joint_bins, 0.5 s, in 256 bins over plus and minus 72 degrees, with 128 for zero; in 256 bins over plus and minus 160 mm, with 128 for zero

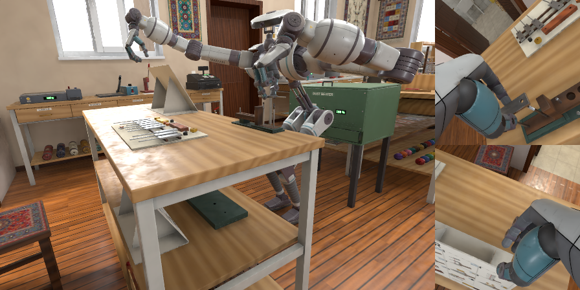R joints 141 40 -74 51 -86 108 -164, 853 -383 1149, -51 19 -84, 86 11 -50, 30, tips 21 33 153, 30 83 154, 6 83 154. L joints 1 79 53 127 64 -84 31, 575 547 954, -2 18 -98, -99 -15 -1, 7, tips 22 -40 152, 24 -79 154, 9 -56 78. Torso joints 281. Camera 1108 1272 1034, -39 -88 -29, -91 42 -4

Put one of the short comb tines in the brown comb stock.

128 128 128 128 128 128 128 63 128 128 128 128 128 128 128 128 128 128 127 127 128 127 129 129 0 128 128 128 128 128 128 128 128 128 128
